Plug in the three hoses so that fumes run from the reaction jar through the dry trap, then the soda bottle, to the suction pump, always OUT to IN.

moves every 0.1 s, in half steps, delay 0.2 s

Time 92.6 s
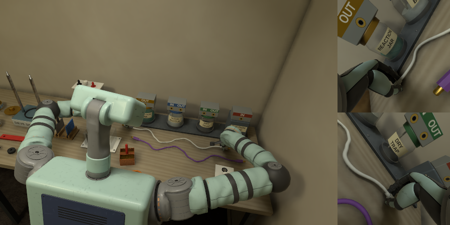C538 R582699448513599503512495599010t512524605i520545606m506548606e589636353 L458699479490599509463505407010t513474605i520453605m505451605e380648437

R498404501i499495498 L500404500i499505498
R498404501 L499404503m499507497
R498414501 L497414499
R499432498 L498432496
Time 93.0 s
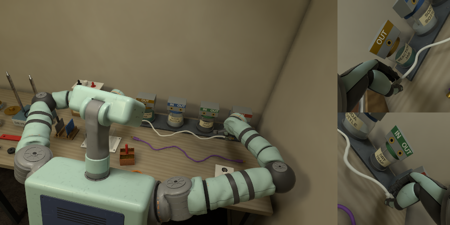C538 R581680448513599503512495599010t512524605i520546605m506548605e588630350 L458681479491599509463505407009t513474605i520453605m506451606e380637436

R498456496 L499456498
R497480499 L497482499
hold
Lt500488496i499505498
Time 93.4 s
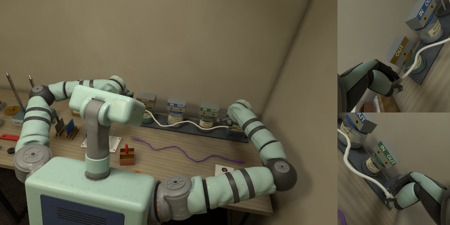C538 R582668448513599503512495599010t512524605i520546605m506548605e588628350 L458668479490599509463505407009t513474605i520453605m505452606e380632436

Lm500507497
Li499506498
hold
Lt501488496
